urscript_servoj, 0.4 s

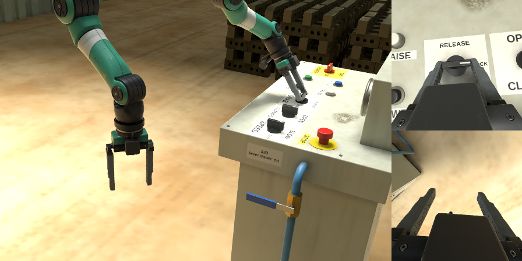R joints -32 40 14 0 -55 32, 336 7 928, 0 0 -100, 0 -100 0, 80. L joints 106 34 30 40 -53 -84, -3 672 975, 42 39 -82, 68 -73 0, 52. Torso joints 547. Base. Camera 1295 -162 1541, -85 30 -43, 31 95 4
servoj([-0.5525, 0.7045, 0.2527, -0.0001, -0.9570, 0.5523]) # right
rq_move(0) # right
servoj([1.8433, 0.5891, 0.5188, 0.6940, -0.9242, -1.4687]) # left
rq_move(90) # left
set_torso([0.547])
set_base([0.000, 0.000, 0.0000])

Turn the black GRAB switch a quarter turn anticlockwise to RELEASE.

servoj([-0.5533, 0.7041, 0.2526, 0.0003, -0.9568, 0.5530]) # right
servoj([1.8048, 0.4407, 0.7985, 0.5906, -0.9066, -1.1618]) # left
rq_move(121) # left
